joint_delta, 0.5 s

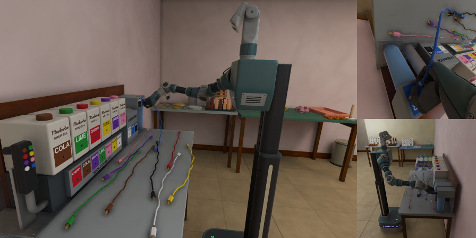R joints 47 53 -23 52 93 -60 -172, 701 -508 1043, 96 -12 -25, -8 74 -67, 3, tips 22 34 104, 19 59 107, 7 45 63, -10 43 55, -22 42 50. Torso joints 781. Base. Camera 262 977 1290, 10 -97 -23, -99 -11 3

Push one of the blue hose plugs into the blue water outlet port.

R360588543690518563656510t499492501i499508501m500499503r500500502l500500502 B500500499
